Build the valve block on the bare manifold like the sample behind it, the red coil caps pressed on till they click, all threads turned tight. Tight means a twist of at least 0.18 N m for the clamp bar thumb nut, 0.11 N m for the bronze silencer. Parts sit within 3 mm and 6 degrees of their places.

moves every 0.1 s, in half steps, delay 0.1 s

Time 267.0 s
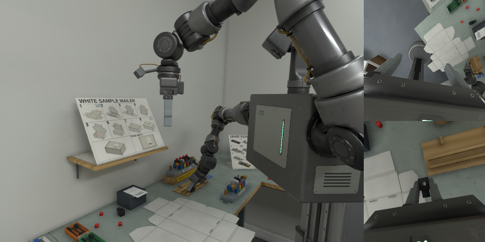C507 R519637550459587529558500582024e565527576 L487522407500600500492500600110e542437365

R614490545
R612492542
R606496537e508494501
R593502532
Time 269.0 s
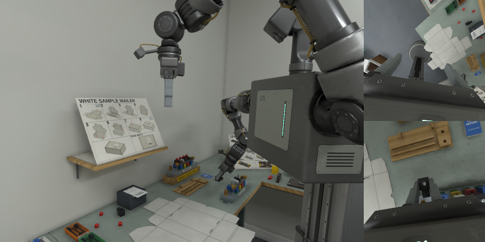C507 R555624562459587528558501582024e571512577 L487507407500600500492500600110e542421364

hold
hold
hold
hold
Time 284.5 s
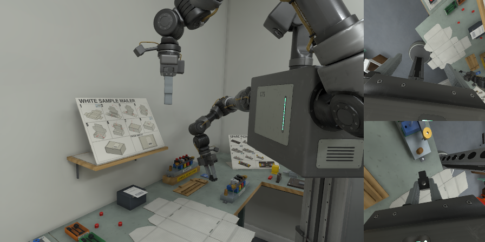C507 R548616541537591479551461423024e564512576 L487507407500600500492500600110e542421364

R565502556524580460500
R563502556526578459500
R561502555529576458500
R560504552530572456500
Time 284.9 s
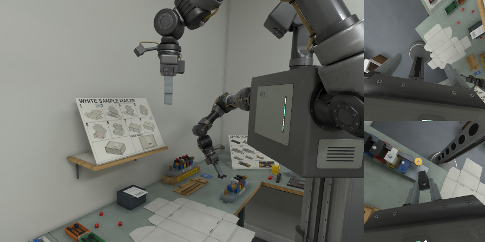C507 R561616553548582469488471405024e565510576 L487507407500600500492500600110e542421364

R559508545528564460500
R555512535524552465500
R544520515516532479500
R530524496507512490500
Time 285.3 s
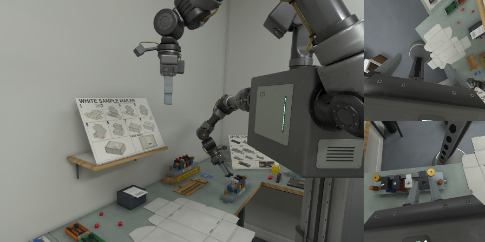C507 R573619562554575461444497417024e566515576 L487507407500600500492500600110e542421364

R516516489
R505506493
hold
hold
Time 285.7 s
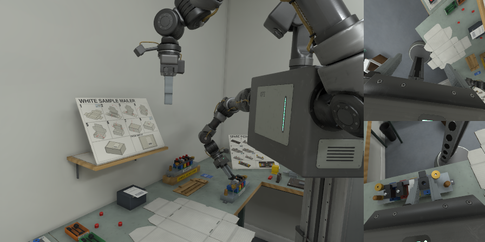C507 R576622560555574461442500418024e566517576 L487507407500600500492500600110e542421364

hold
R502498501502500501500
R503500503
R503500503502502501500
R500502500
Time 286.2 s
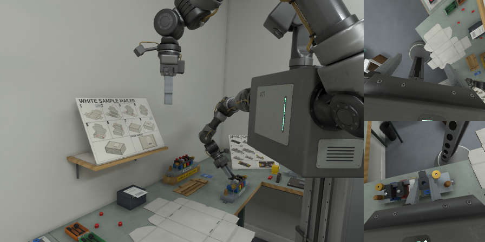C507 R576622561555574462442500418024e566516576 L487507407500600500492500600110e542421364

R500504500
R500508500
R500508500
R500510500
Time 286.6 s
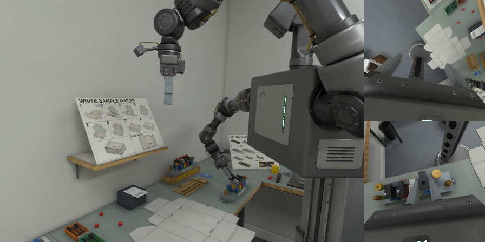C507 R576623561554575462442501419024e567517575 L487507407500600500492500600110e542421364

R501510498
R501512498
R500512500
R500512500
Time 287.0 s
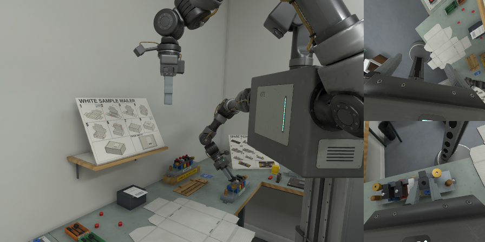C507 R576625561554575461442501419024e567520575 L487507407500600500492500600110e542421364

R500510500
R500510500
R500510500
R500510500
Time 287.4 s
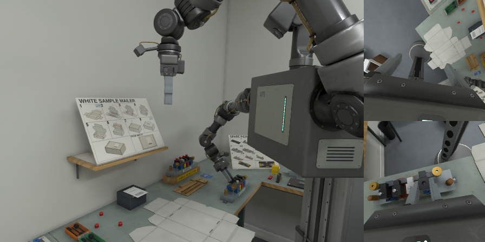C507 R576628561554575462442501419024e567523574 L487507407500600500492500600110e542421364

R500510500
R500512500
R500512500
R500510500
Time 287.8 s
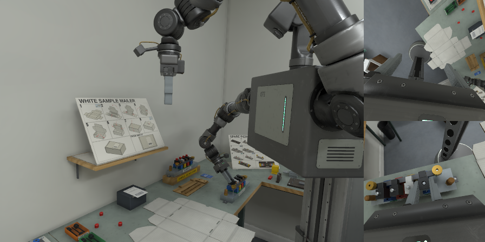C507 R576630561554575461442500419024e567526574 L487507407500600500492500600110e542421364

R500510500
R500510500
R500508500
hold
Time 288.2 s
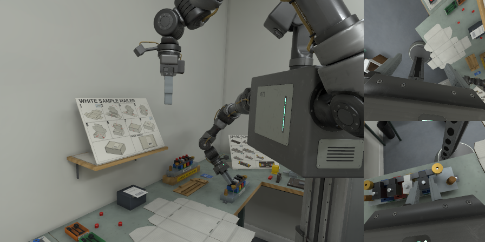C507 R576633561554575461442501419024e567528573 L487507407500600500492500600110e542421364

hold
R500502500502500501510
R500502500502500501506
hold
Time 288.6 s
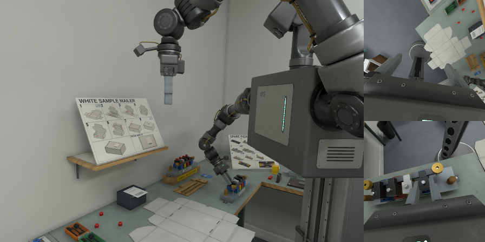C507 R576633561554575462442501419029e567528573 L487507407500600500492500600110e542421364

hold
R500496500
R491482507
R479468513
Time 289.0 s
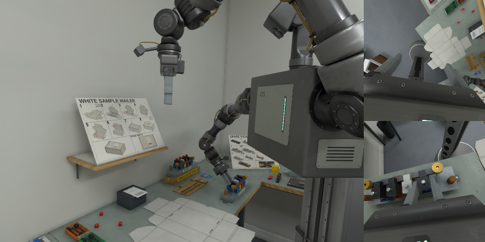C507 R576632562554575462442501419030e567527573 L487507407500600500492500600110e542421364

R475462513
R478464501499498502504
R471474472500496509500
R463486438501496513500
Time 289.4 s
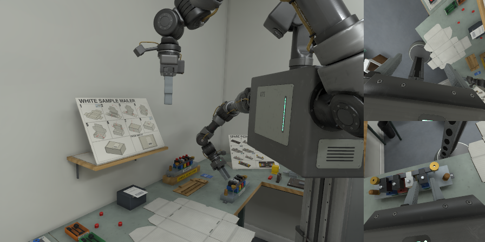C507 R570625561553576463443499418034e566521575 L487507407500600500492500600110e542421364

R454498410502494520500
R441508396502494525500
R432514390501492527500
R425516391501492529500
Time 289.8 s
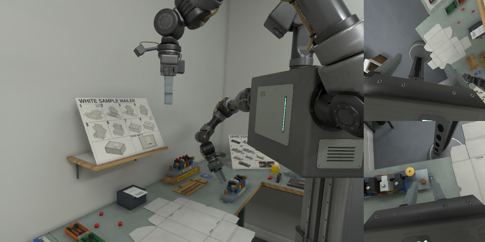C507 R558626541542585467448492415034e565518575 L487507407500600500492500600110e542421364

R422516399503490529500
R418516401504490530500
R413516404505490528500
R409516408505490528500
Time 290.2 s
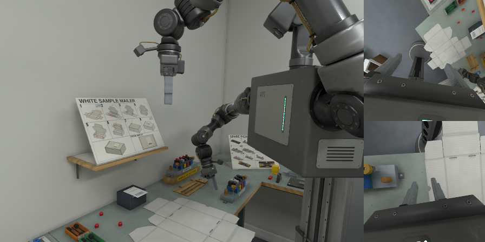C507 R541629520525593472457485411034e563531572 L487507407500600500492500600110e542421364

R405516413505490528500
R401514418507488529500
R396514422507488529500
R390514426507488529500e434558445
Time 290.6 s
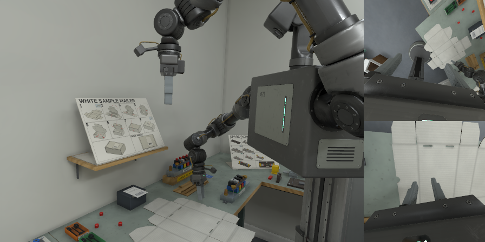C507 R520632503507597478468481407034e554549562 L487507407500600500492500600110e542421364

R387514434510488528500e428542445
R385514439511488529500e431540442
R382514445510488528500
R380512450510488528500
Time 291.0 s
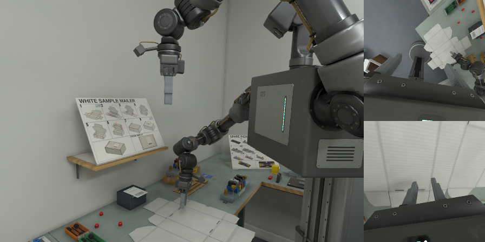C507 R496636490489598485480483404034e539558549 L487507407500600500492500600110e542421364

R379510458512490527500
R376512464512490527500
R375512467512490527500
R372512473512490527500
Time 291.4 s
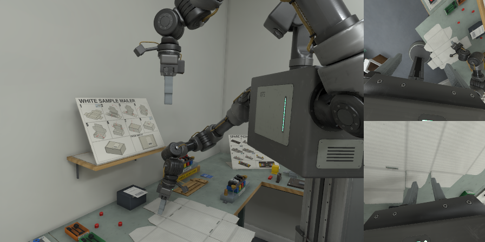C507 R469638482471595491491488401034e528563536 L487507407500600500492500600110e542421364

R372510479513490525500
R374510485513490525500
R382512490512490523500
R396518494511492520500
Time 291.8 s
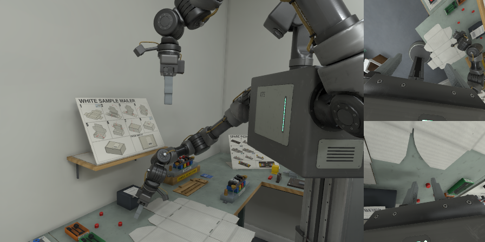C507 R443640478457590497499496400034e519564525 L487507407500600500492500600110e542421364

R425522498509496515500
R458526501505498509500
R485518504
R498508504
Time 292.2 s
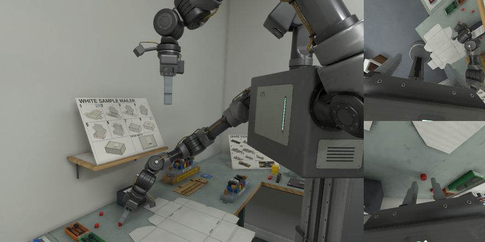C507 R432645478451587500502501400034e514564518 L487507407500600500492500600110e542421364

R503500503499500502500
R502500501
hold
R496506498
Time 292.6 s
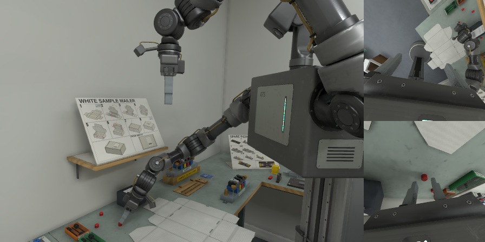C507 R432645478450587500502501400034e515564518 L487507407500600500492500600110e542421364

R489516500
R485522500
R487524501
R489516500
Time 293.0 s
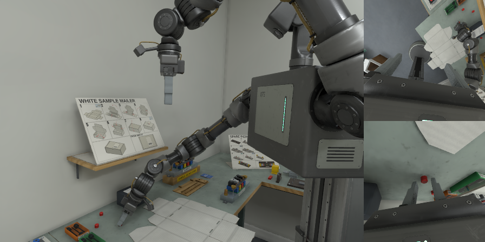C507 R430649478450587500502501400034e513565514 L487507407500600500492500600110e542421364

R496508498
R499500497499500502474
hold
hold
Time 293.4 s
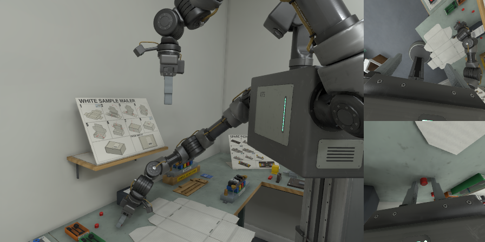C507 R429650478450586499502500400033e513565513 L487507407500600500492500600110e542421364

hold
hold
hold
R504492502
R512478503e501490522
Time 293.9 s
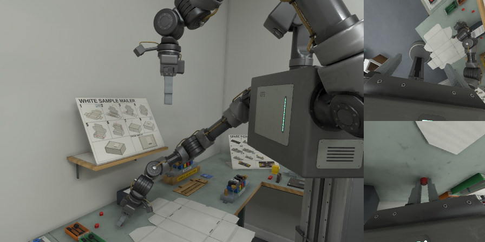C507 R429650478450586499502500400016e514565514 L487507407500600500492500600110e542421364

R532468507498496499500
R558468517499494497500
R587474527501490498500
R605478535501488498500
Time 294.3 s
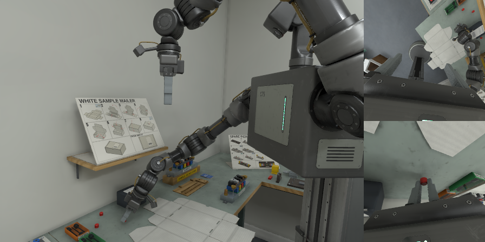C507 R438644480450587498505500400016e520564527 L487507407500600500492500600110e542421364

R616482539499486497500e568482595
R618484545499486497500e569474593
R615486546501486498500e569468587
R615486546501486498500e572462581
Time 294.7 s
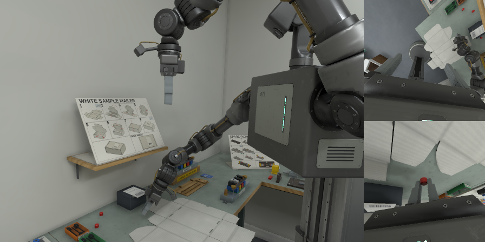C507 R461640489452587493514500401016e535559546 L487507407500600500492500600110e542421364

R614484549501486498500e573452578
R615484552499486497500e573446573
R610484552498486499500e571440568
R609484556500486500500
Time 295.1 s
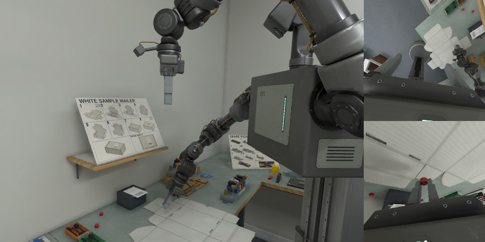C507 R485636499454588489524500403016e550548561 L487507407500600500492500600110e542421364

R608484558500486500500
R607484560500486500500
R605484561500486500500
R603484564500488500500
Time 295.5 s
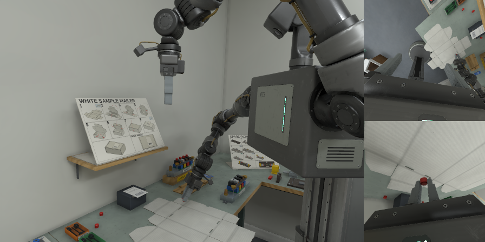C507 R508633511455588484534500406016e563532572 L487507407500600500492500600110e542421364

R602484566500488500500
R600484567500486500500
R598484571499486502500
R599484573499486502500
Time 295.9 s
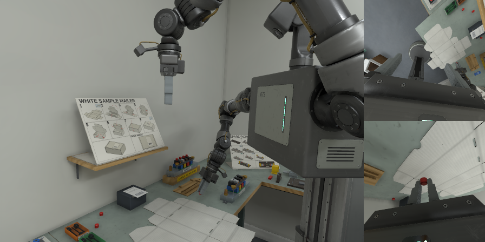C507 R530629525457588480543500410016e569515576 L487507407500600500492500600110e542421364

R596484574499486502500
R596482576500488500500
R592484579500488500500
R589484580499488502500
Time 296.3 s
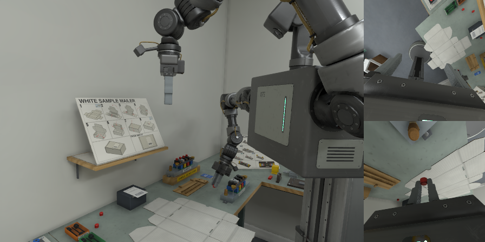C507 R550626540459588475551500414016e570505577 L487507407500600500492500600110e542421364

R591484583499486502500
R589484582499486502500
R585488580499488502500
R578492577499488502500
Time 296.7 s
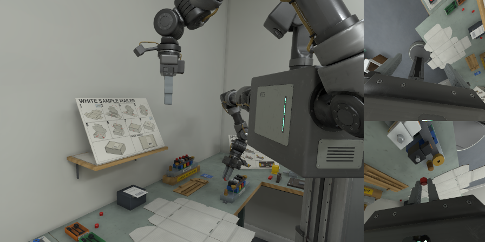C507 R569622558461587470560500420016e572506577 L487507407500600500492500600110e542421364

R561502561499492502500
R538514538500496500500
R516518518500498500500
R506510507
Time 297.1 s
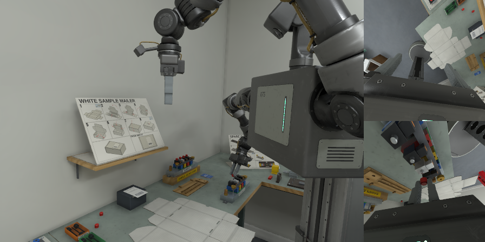C507 R580623569461586468564500423016e576512577 L487507407500600500492500600110e542421364

hold
hold
hold
hold
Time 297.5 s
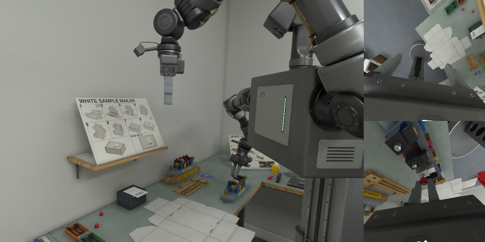C507 R580624569462586467564500423016e576512577 L487507407500600500492500600110e542421364

R501502498502500501500
R502504496
R502506496
R501510498
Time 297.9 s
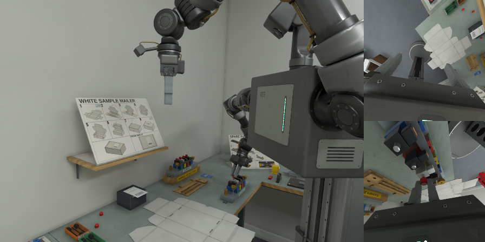C507 R581625569461587468564500423016e576513577 L487507407500600500492500600110e542421364

R500512500
R500512500
R498512499
R498510499
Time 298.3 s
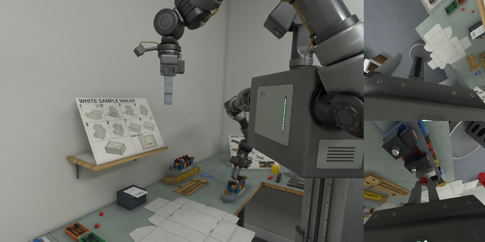C507 R581627569461587468564500423016e577515576 L487507407500600500492500600110e542421364

R500508500
R500500500
hold
hold
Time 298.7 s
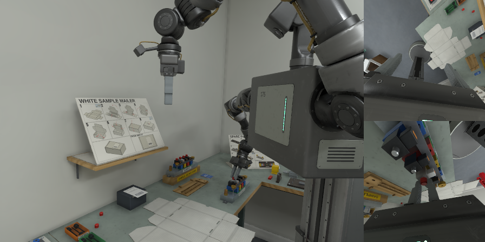C507 R581627569461587468564501423016e577515576 L487507407500600500492500600110e542421364

hold
hold
hold
R501500498500500500510
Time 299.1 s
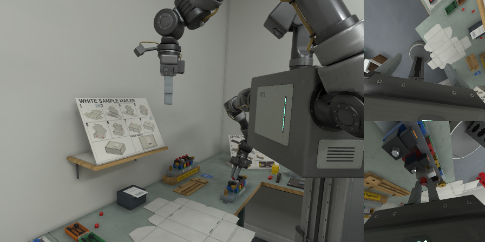C507 R580627569461587468564501423016e577515576 L487507407500600500492500600110e542421364

R500500500500500500508
hold
hold
R499492497
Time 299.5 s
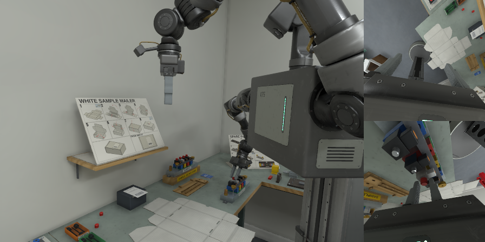C507 R580627569461587468564501423024e577515576 L487507407500600500492500600110e542421364

R499482497
R501480503512500488500
R503490503528502466500
R503496503541502450500
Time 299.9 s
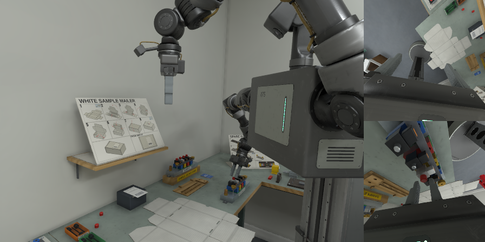C507 R581625570470593477564501423024e572506577 L487506407500600500492500600110e542421364

R506498501546500444500
R507494499537498455482
R504494500519498476500
hold
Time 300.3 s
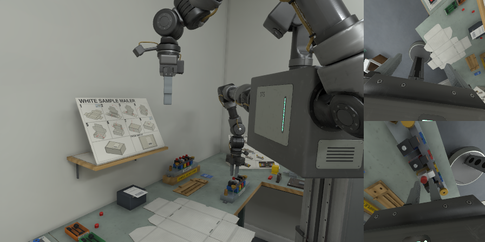C507 R581624569499600501564501423008e565494576 L486507407500600500492500600110e542421364

hold
R499504502
R498508499
R499512497
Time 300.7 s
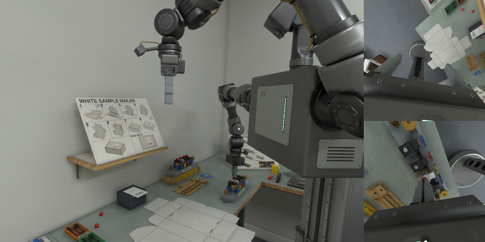C507 R582625570500600501564500423003e566495576 L487507407500600500492500600110e542421364

R499514497
R500514500
R500520500
R500524500
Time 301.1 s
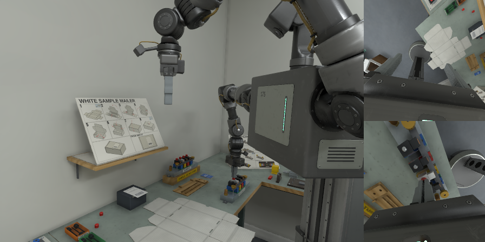C507 R582626569500600501564501423003e566496576 L487507406500600500492500600110e542421364

R500526500
R500526500
hold
R500522500
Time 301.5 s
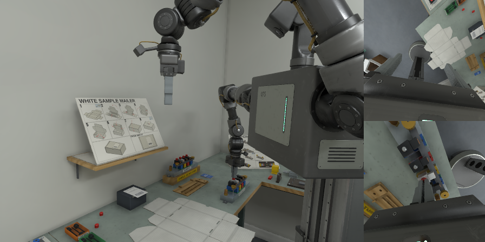C507 R582626570500600502564501423003e566496576 L487507406500600500492500600110e542421364

R500514500
R500506500
R500498500
R500492500498500499523
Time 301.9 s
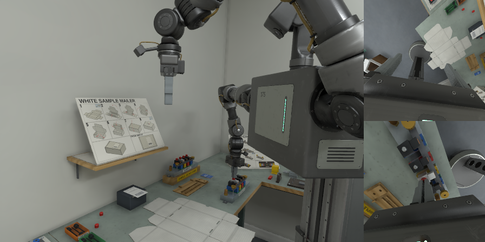C507 R582626570500600501564500423003e566495576 L487507407500600500492500600110e542421364

R500492500500500500500
hold
hold
hold
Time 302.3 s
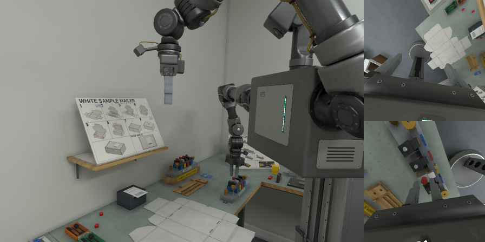C507 R582625570500600501564500423026e566495576 L487507407500600500492500600110e542421364

hold
R500506500
R501516498
R501520498
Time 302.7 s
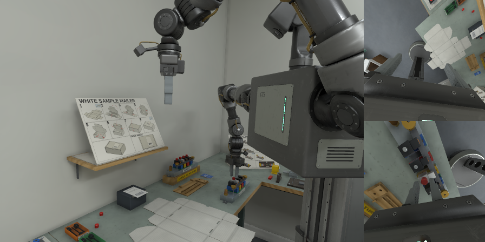C507 R582626570500600500564500423026e566496576 L487507407500600500492500600110e542421364

R500516500
R500510500500500500482
hold
hold
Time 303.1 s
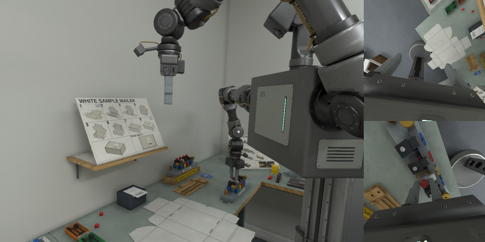C507 R582629570500600500564500423019e567498577 L487507407500600500492500600110e542421364

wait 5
R501498498
R501496498
hold
hold
hold
R501498498
hold
hold
hold
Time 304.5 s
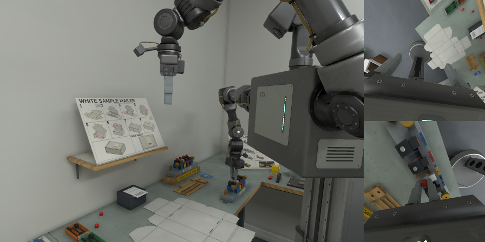C507 R582629570500600501564500423016e567498577 L487507407500600500492500600110e542421364

R501498498500500500510
R501498498500500500508
hold
hold
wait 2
